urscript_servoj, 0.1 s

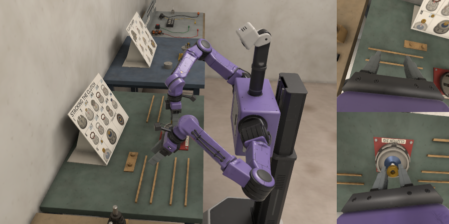R joints 127 17 72 100 96 94 -148, 419 10 118, 0 1 -100, -24 97 1, 31. L joints 154 91 47 132 50 91 16, 481 337 155, 64 -1 -77, 0 -100 0, 64. Torso joints 616. Base. Camera 332 1481 1065, 7 -85 -52, -100 -8 1
servoj([2.2096, 0.2938, 1.2483, 1.7452, 1.6703, 1.6467, -2.5871]) # right
rq_move(171) # right
servoj([2.6884, 1.5914, 0.8172, 2.3043, 0.8742, 1.5834, 0.2734]) # left
rq_move(80) # left
set_torso([0.616])
set_base([0.000, 0.000, 0.0000])

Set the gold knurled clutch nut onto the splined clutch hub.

servoj([2.2000, 0.2909, 1.2454, 1.7534, 1.6563, 1.6364, -2.7026]) # right
rq_move(200) # right
set_base([0.000, 0.000, 0.0001])
